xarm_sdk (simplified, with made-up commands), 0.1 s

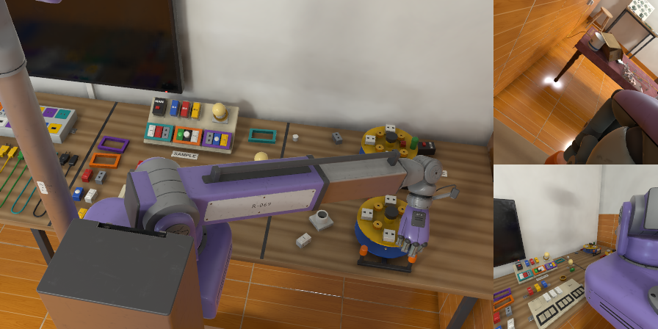R 293 -583 95, 0 0 -100, -100 3 0, 0, tips 21 45 80, 18 50 119, 6 37 87, -9 31 78, -20 32 71. Base. Camera -623 -305 1312, 68 13 -72, 19 -98 0
arm.set_servo_cartesian([293.4, -582.8, 95.4, -180.0, -0.1, -91.7])
arm.set_gripper_position(0)
arm.move_thumb(21.4, 44.7, 80.1)
arm.move_index(18.0, 49.7, 119.2)
arm.move_middle(5.8, 36.6, 86.7)
arm.move_ring(-8.7, 31.3, 78.0)
arm.move_little(-19.5, 32.0, 71.2)
base.move(0.0, 0.0, 0.0)

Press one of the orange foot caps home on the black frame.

arm.set_servo_cartesian([293.4, -582.9, 87.3, -180.0, -0.2, -91.8])
arm.move_thumb(21.4, 44.9, 80.6)
arm.move_index(18.0, 49.4, 119.3)
arm.move_middle(5.9, 36.6, 86.8)
arm.move_ring(-8.5, 31.2, 78.3)
arm.move_little(-19.5, 32.3, 71.7)
base.move(0.0, 0.1, 0.0)
